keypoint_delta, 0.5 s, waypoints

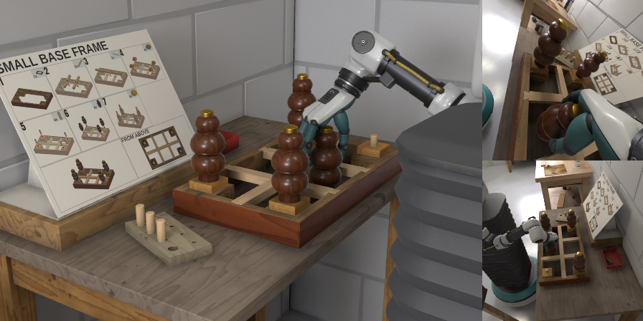R 164 478 1350, 0 100 0, -93 0 -37, 59, tips 15 8 124, 24 83 125, 6 81 125, -10 40 60, -21 40 54. Base. Camera 566, 0 34 94, 100 1 0

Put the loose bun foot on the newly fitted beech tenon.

R499455500487501495515501506t501518498i499489499m500491498r500501497l500502497 B500500500
